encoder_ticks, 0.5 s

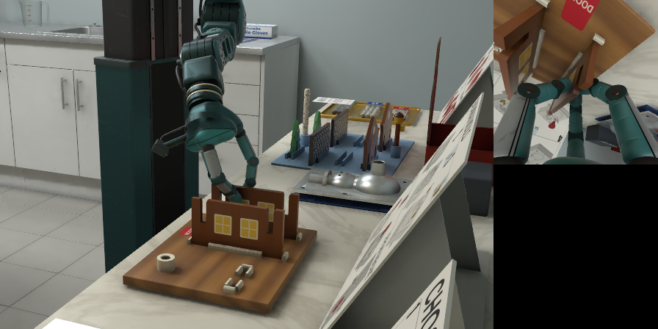R joints 62 -12 100 13 -44 -164, 297 -244 881, 41 10 -91, -25 97 -1, 4, tips 0 -16 152, 7 4 149, -6 4 151. Torso joints 840. Base. Camera 857 -1068 1234, -53 80 -29, 83 56 2
2754,1913,3187,2202,1553,188,4,0,-16,152,7,4,149,-6,4,151,840,0,0,2048

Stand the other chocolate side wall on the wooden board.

2754,1912,3185,2202,1553,186,10,0,-18,151,10,6,149,-9,5,151,840,0,0,2048
